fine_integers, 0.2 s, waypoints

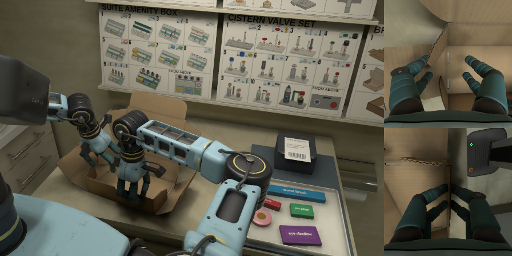R 436 -2 48, -7 1 -100, -99 15 7, 0, tips 19 -5 130, 19 8 131, -19 7 130, -19 -5 130. L 554 142 50, 25 -7 -96, -17 -98 3, 61, tips 19 39 131, 19 -39 131, -19 -39 131, -19 38 131. Base. Camera -146 -289 690, 82 18 -55, 24 -97 2
43632,-225,4751,20144,-23531,-819,0,1866,-482,12968,1857,752,13106,-1857,731,13030,-1857,-522,12953,55359,14213,5019,30517,-2585,4040,6146,1853,3873,13112,1857,-3893,13139,-1857,-3914,13132,-1857,3849,13127,0,0,0

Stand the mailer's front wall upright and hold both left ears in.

43757,-169,4307,20119,-23552,-814,0,1862,1515,11728,1857,-2638,10809,-1857,-2349,10910,-1857,2335,10996,55277,13860,4855,30509,-2610,4024,6143,1853,3879,13108,1857,-3902,13140,-1857,-3882,13134,-1857,3888,13127,-8,-8,0
